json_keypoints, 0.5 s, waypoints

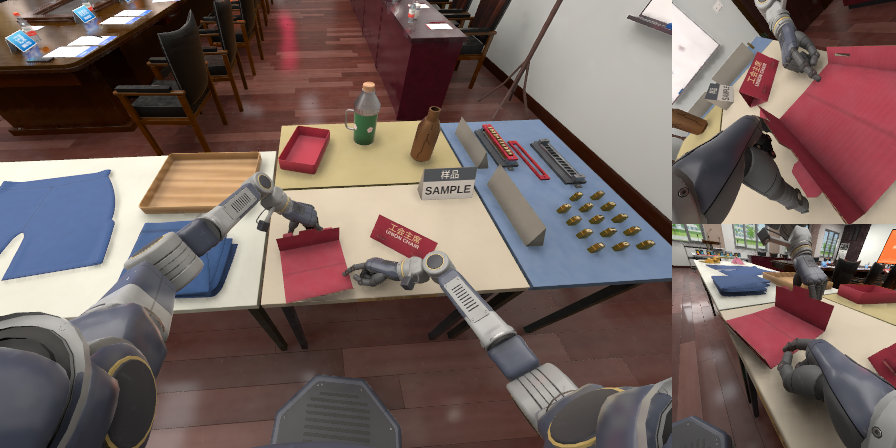R 424 -45 -7, -33 44 -83, 67 73 12, 0, tips 32 78 95, 29 110 121, 5 40 64, -10 38 59, -22 38 54. L 581 141 27, 5 -3 -100, -4 100 -4, 68, tips 16 12 123, 17 -99 125, 6 -43 75, -10 -40 66, -22 -39 59. Base. Camera 107 6 710, 61 5 -79, 9 -100 0
{"right": {"points": [463.1, -98.0, 93.4, 416.9, -52.2, -8.0, 430.3, -37.6, -5.5], "thumb": [32.3, 77.9, 94.5], "index": [28.9, 110.1, 120.9], "middle": [5.4, 40.3, 64.1], "ring": [-10.2, 38.0, 58.9], "little": [-21.7, 38.1, 53.8]}, "left": {"points": [575.0, 145.1, 146.9, 579.2, 185.3, 25.5, 582.3, 96.9, 28.7], "thumb": [15.5, 12.3, 123.0], "index": [17.2, -99.3, 125.1], "middle": [6.1, -43.0, 74.6], "ring": [-10.0, -39.9, 65.9], "little": [-21.7, -38.8, 59.2]}, "base": [0.0, 0.0, 0.000]}

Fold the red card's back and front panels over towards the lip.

{"right": {"points": [463.1, -95.5, 83.7, 413.7, -53.8, -17.9, 427.1, -39.0, -16.4], "thumb": [32.9, 77.8, 94.3], "index": [21.0, 94.9, 124.7], "middle": [5.4, 40.2, 64.2], "ring": [-10.2, 37.1, 58.0], "little": [-21.7, 38.4, 54.2]}, "left": {"points": [551.1, 176.0, 162.7, 550.1, 174.1, 35.2, 553.0, 93.6, 65.5], "thumb": [15.4, 12.4, 123.3], "index": [16.1, -94.5, 126.4], "little": [-21.5, -38.8, 59.1]}, "base": [-0.1, -0.1, 0.000]}
